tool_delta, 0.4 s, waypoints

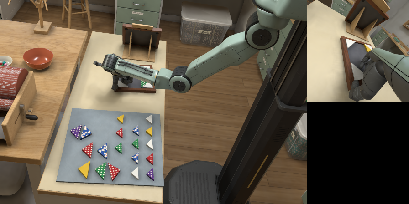R -31 1148 1329, 0 100 0, 55 0 83, 28, tips 22 24 129, 22 89 130, 8 52 89, -13 48 79. Base. Camera 1169, 9 68 73, 99 -13 0

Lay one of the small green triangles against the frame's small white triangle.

R499499483500500499500t500501500i500499500m500500500r500500500 B500500500
